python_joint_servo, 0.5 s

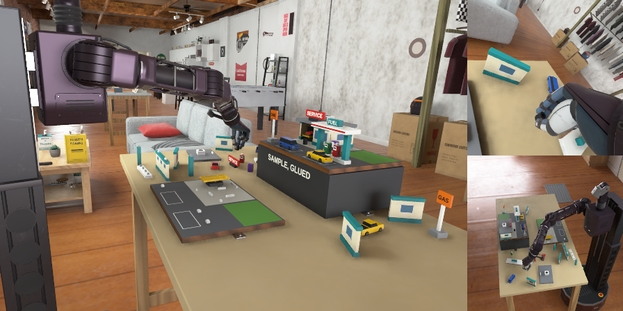R joints 82 3 -104 53 61 -48 55, 651 58 893, 0 0 -100, 98 20 0, 6, tips 12 29 104, 21 47 106, 5 47 105, -8 33 52, -17 33 47. Torso joints 681. Base. Camera -141 -986 1187, 58 78 -25, 81 -59 3
arm.servo_j([1.437, 0.050, -1.819, 0.929, 1.067, -0.838, 0.967])
arm.gripper.move(0.006)
arm.move_thumb(0.012, 0.029, 0.104)
arm.move_index(0.021, 0.047, 0.106)
arm.move_middle(0.005, 0.047, 0.105)
arm.move_ring(-0.008, 0.033, 0.052)
arm.move_little(-0.017, 0.033, 0.047)
torso.move(0.681)
base.move(0.000, 0.000, 0.000)

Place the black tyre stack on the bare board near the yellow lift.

arm.servo_j([1.546, 0.468, -1.874, 1.578, 1.036, -0.766, 0.872])
arm.gripper.move(0.000)
arm.move_thumb(0.014, 0.042, 0.100)
arm.move_index(0.019, 0.038, 0.103)
arm.move_middle(0.005, 0.042, 0.103)
arm.move_ring(-0.008, 0.034, 0.048)
arm.move_little(-0.018, 0.034, 0.044)
torso.move(0.682)
